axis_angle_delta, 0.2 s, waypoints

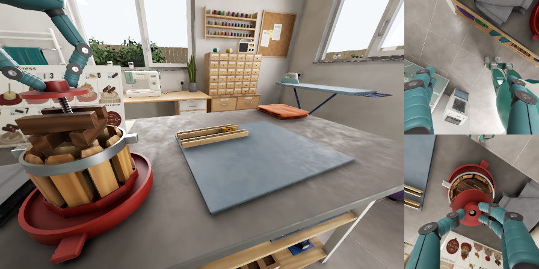R 499 -44 1058, -1 2 -100, -8 100 2, 20, tips 0 -19 144, 12 19 146, -12 18 146. L 275 392 1180, 0 0 -100, 0 -100 0, 126, tips 0 75 145, 12 -74 147, -12 -74 147. Base. Head -42 26. Camera 176 -62 1071, 67 -61 -44, -67 -74 0

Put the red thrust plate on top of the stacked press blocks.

right position: 0.0 0.0 -1.6; gripper: 0.6; thumb: 0.0 2.2 -1.0; index: 0.0 -2.0 -0.8; middle: 0.0 -1.6 -0.6
left position: 0.0 0.0 0.0
base: 0.0 0.0 0.0
head: 0.1 0.0
